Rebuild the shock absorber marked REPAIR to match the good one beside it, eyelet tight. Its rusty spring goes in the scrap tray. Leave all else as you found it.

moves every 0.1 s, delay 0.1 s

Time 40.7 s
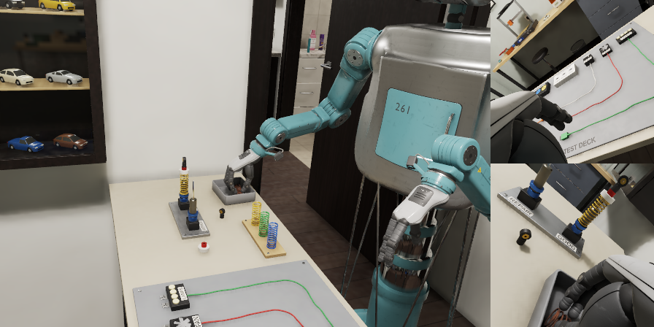C522 R506653565500600500401500483012t516533623i523561625m507561625e586596615 L589619436500600500577500564096t515512623i521394624m504394625e666611468

Rt500493500i500507500m500508500
Rt500491501i500510500m500510500
R500498500t500492501i501508501
R500488500t500494501i501505501
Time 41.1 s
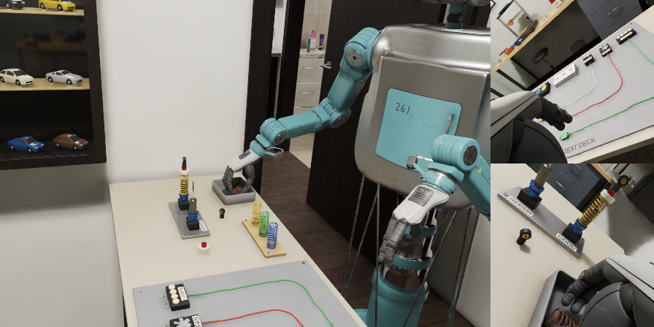C522 R506653565500600500401500483029t516526624i523569625m507570625e586596615 L589619436500600500577500564096t515512623i521394624m504394625e666611468

R501478497
R506476482500497500500i500501500
R511480466500495500500e490505491
R514484456500493500500
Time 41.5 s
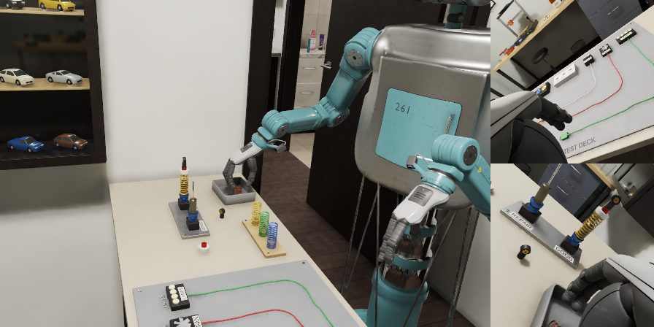C522 R508645560500600500402500481036t515521624i524572625m507572625e585595616 L589619436500600500577500564096t515512623i521394624m504394625e666611468

R515487452500493500500
R516488452500493500500
R516488452500493500500
R516489452500492500500
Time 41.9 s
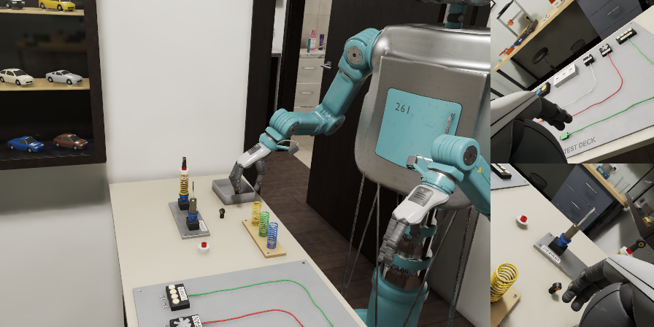C522 R513639539500600500404500471036t515521624i524572625m507572625e580600607 L589619436500600500577500564096t515512623i521394624m504394625e666611468

R515491455500493500500
R511497466500495500500
R507504478500496499500
R504506489
